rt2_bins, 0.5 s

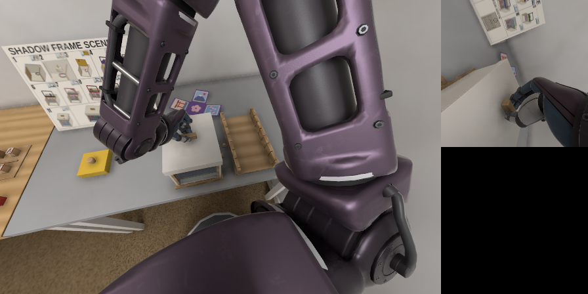R 379 -48 162, -7 -46 -89, 98 -22 3, 9, tips 13 28 104, 19 49 106, 5 50 105, -8 36 47, -18 35 42. Base. Camera 113 -29 502, 48 -22 -85, -42 -91 0

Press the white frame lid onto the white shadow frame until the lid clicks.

0 129 128 124 128 127 128 255 128 128 128 128 128 128 128 128 128 128 128 128 128 128 128 128 128 128
